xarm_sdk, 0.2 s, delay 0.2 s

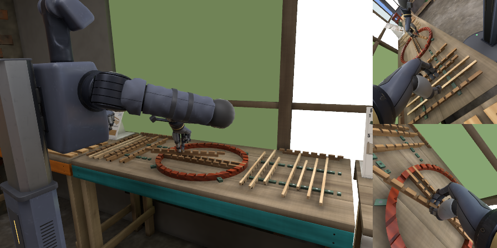R 505 -97 865, 1 -1 -100, 91 41 1, 7, tips 15 35 124, 24 57 125, 6 58 125, -9 40 61, -20 38 55. L 450 400 914, 0 0 -100, 0 100 0, 24, tips 15 -27 124, 23 -66 125, 6 -66 125, -10 -40 67, -21 -39 60. Base. Camera -395 -863 1269, 76 61 -23, 62 -79 -4
right.set_servo_cartesian([505.3, -96.7, 864.7, 179.7, 1.0, 114.0])
right.set_gripper_position(63)
right.move_thumb(14.9, 35.4, 123.9)
right.move_index(23.8, 57.3, 125.0)
right.move_middle(6.0, 57.6, 125.1)
right.move_ring(-9.5, 39.9, 60.6)
right.move_little(-20.3, 38.3, 54.5)
left.set_servo_cartesian([449.9, 399.9, 913.8, 179.9, 0.0, -179.8])
left.set_gripper_position(214)
left.move_thumb(15.1, -27.0, 124.0)
left.move_index(23.3, -66.0, 124.9)
left.move_middle(6.0, -66.4, 124.9)
left.move_ring(-9.7, -40.0, 66.5)
left.move_little(-21.5, -38.7, 59.6)
base.move(0.0, 0.0, 0.0)

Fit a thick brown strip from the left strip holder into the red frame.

right.set_servo_cartesian([494.9, -140.6, 846.9, 180.1, 1.3, 98.4])
right.set_gripper_position(0)
right.move_thumb(16.8, 50.5, 118.4)
right.move_index(22.4, 49.3, 122.1)
right.move_middle(5.6, 50.3, 121.9)
right.move_ring(-9.7, 40.1, 61.1)
right.move_little(-19.8, 38.2, 54.5)
left.set_servo_cartesian([450.1, 399.7, 913.7, 179.9, 0.0, -179.8])
left.set_gripper_position(213)
left.move_thumb(15.2, -26.8, 124.0)
left.move_index(23.3, -66.2, 124.9)
left.move_middle(6.0, -66.6, 124.9)
left.move_ring(-9.5, -40.4, 66.4)
left.move_little(-20.9, -39.3, 59.2)
